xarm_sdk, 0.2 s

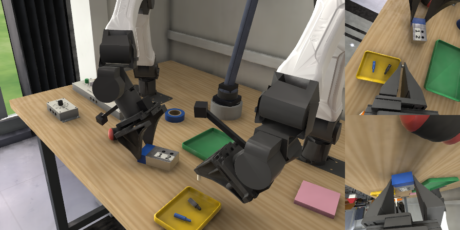R 350 -20 21, -15 55 -82, -97 -26 0, 50. L 367 167 69, 6 -62 -78, -99 -11 2, 7. Camera 783 451 445, -67 -58 -46, -66 75 2
right.set_servo_cartesian([350.2, -20.0, 21.1, 179.7, 34.9, -75.2])
right.set_gripper_position(564)
left.set_servo_cartesian([367.3, 167.2, 68.8, 178.9, -38.4, -82.8])
left.set_gripper_position(77)

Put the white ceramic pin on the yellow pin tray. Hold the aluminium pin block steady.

right.set_gripper_position(508)
left.set_servo_cartesian([376.3, 189.8, 71.9, 180.7, -38.6, -77.5])
left.set_gripper_position(24)
